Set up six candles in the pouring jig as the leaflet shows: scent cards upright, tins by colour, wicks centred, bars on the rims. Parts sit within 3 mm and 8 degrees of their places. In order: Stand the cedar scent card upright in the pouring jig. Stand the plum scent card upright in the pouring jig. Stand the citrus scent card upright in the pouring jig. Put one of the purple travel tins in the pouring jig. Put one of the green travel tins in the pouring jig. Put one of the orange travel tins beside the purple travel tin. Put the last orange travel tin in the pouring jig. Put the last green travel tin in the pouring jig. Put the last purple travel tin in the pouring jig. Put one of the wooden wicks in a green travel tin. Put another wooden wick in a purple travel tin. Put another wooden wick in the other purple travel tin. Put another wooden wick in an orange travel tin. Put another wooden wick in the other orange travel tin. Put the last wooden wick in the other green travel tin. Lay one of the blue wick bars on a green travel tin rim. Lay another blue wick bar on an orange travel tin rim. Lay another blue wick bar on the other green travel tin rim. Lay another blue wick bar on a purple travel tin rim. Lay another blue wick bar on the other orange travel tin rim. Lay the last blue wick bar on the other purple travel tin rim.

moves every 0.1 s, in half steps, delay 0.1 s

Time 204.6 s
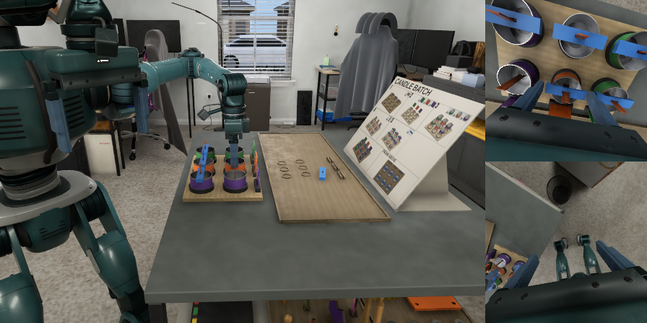C523 R450543371500600499431499428110e383500338 L495593479501600500496500600083e458534544

L530434501500490500460
L564452499500472500460
L590474500501456502460
L599492501501444502460
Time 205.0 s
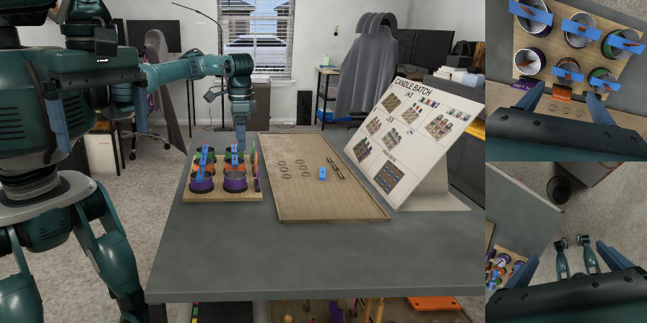C523 R450543371500600499431499428110e383500338 L501581480501600500487500599074e462535542

L601504500500436500465
L601506500501434497500
L601506502501436497500
L601506502501436497500
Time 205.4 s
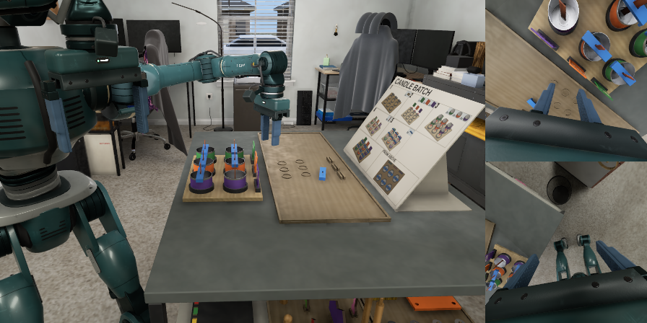C523 R450543371500600499431499428110e383500338 L523580480500600500446500584038e473537534

L603506501499434498500
L603506499499434498500
L601514500501438497500
L597528501501448497500e546506431
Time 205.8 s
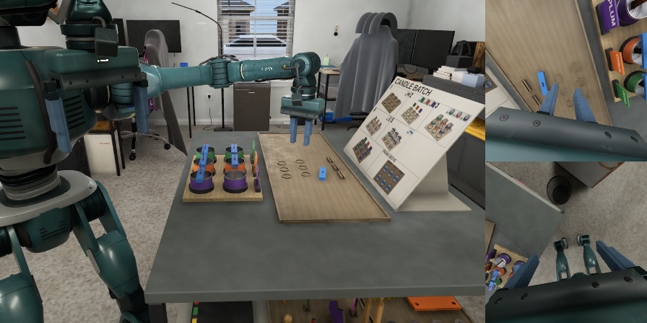C523 R450543371500600499431499428110e383500338 L544582480499600500413499550030e484539522

L575550501501464497500e533508442
L543572501e518512468
L520576501
L508560503
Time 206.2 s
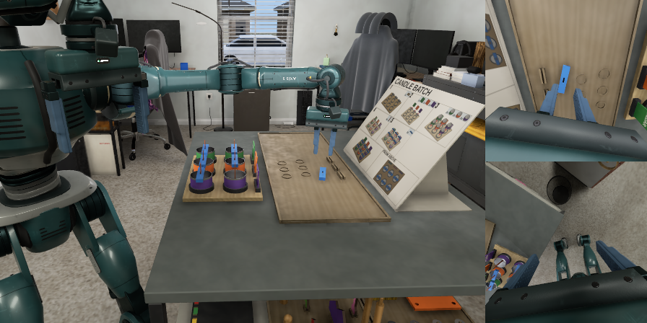C523 R450543371500600499431499428110e383500338 L559592479499600500403499524030e492541510

L501536502501500497500
L500516500
hold
hold
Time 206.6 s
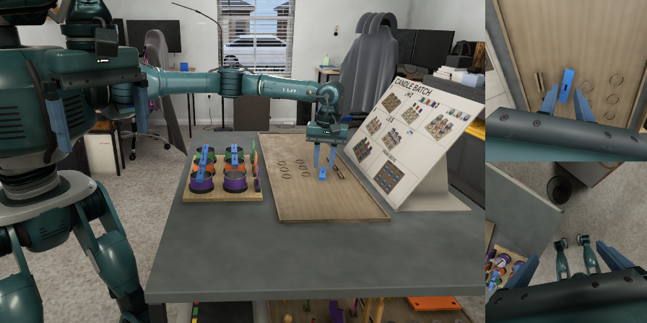C523 R450543371500600499431499428110e383500338 L560600480500600500403500524030e492543510

hold
hold
L501512502498498501500
L501526504
L501530504500498500500
